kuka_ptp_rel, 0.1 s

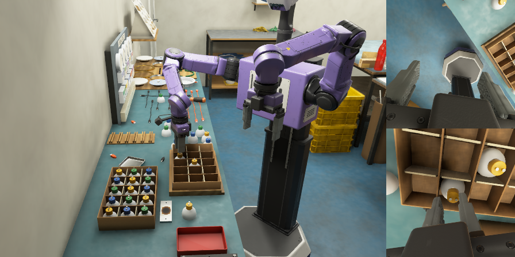R joints 106 45 65 107 -57 -88 -74, 486 -176 86, 0 0 -100, 38 93 0, 27. L joints 156 15 17 81 8 -96 43, 536 243 338, 0 0 -100, 0 -100 0, 94. Torso joints 737. Base. Camera 1312 730 778, -63 -64 -44, -71 70 1

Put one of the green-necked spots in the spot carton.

R: PTP_REL {A1 1.49, A2 4.40, A3 -1.00, A4 2.92, A5 -0.24, A6 -1.07, A7 -0.91}
L: PTP_REL {A1 -0.06, A2 -0.02, A3 0.01, A4 -0.08, A5 0.02, A6 -0.03, A7 0.01}
